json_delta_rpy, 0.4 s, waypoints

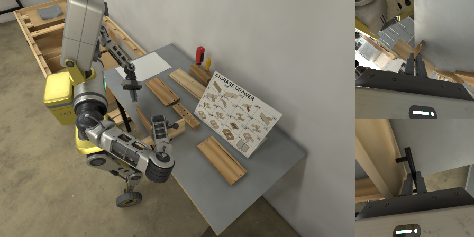R 301 -176 56, 0 0 -100, 30 -95 0, 11. L 210 164 79, -7 -88 -46, 87 17 -46, 6. Base. Camera 239 -709 1001, 17 57 -80, 96 -28 0

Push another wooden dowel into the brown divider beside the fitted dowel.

{"right": {"position": {"x": 0.3, "y": -0.4, "z": 0.0}, "rotation": {"roll": -0.1, "pitch": -0.1, "yaw": 0.0}, "grip": 0.00}, "left": {"position": {"x": -7.3, "y": -31.4, "z": -9.5}, "rotation": {"roll": 0.8, "pitch": 2.4, "yaw": 4.5}, "grip": 0.00}, "base": {"forward": -0.1, "left": 0.0, "turn_left": 0.0}}
